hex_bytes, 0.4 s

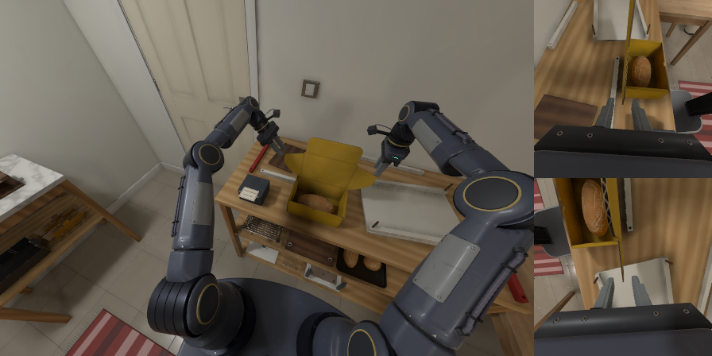R 417 480 470, -4 100 1, 37 0 93, 30. L 64 505 613, 62 74 -25, -37 0 -93, 30. Base. Head 14 48. Camera 1586, 0 75 66, 100 0 0

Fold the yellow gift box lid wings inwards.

80A7FD85A800800800B997FE80E847800800800BAD800800800800800
